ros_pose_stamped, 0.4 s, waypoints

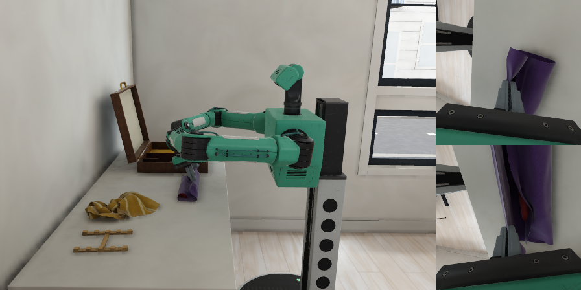R 482 -186 93, -36 1 -93, 93 0 -36, 2. L 485 -5 91, -35 -1 -94, 94 1 -35, 2. Base. Camera 405 1667 686, -2 -97 -25, -100 1 2
right_pose: {position: {x: 0.4824, y: -0.1863, z: 0.0929}, orientation: {x: -0.695, y: -0.695, z: 0.128, w: 0.133}}
right_gripper: {position: 0.0022}
left_pose: {position: {x: 0.4850, y: -0.0048, z: 0.0908}, orientation: {x: -0.693, y: -0.698, z: 0.131, w: 0.124}}
left_gripper: {position: 0.0024}
base: {forward: 0.0000, left: 0.0000, turn_left: 0.000}

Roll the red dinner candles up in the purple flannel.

right_pose: {position: {x: 0.5251, y: -0.1870, z: 0.0810}, orientation: {x: -0.685, y: -0.683, z: 0.175, w: 0.181}}
right_gripper: {position: 0.0043}
left_pose: {position: {x: 0.5273, y: -0.0043, z: 0.0796}, orientation: {x: -0.681, y: -0.689, z: 0.177, w: 0.175}}
left_gripper: {position: 0.0049}
base: {forward: 0.0000, left: -0.0002, turn_left: 0.000}
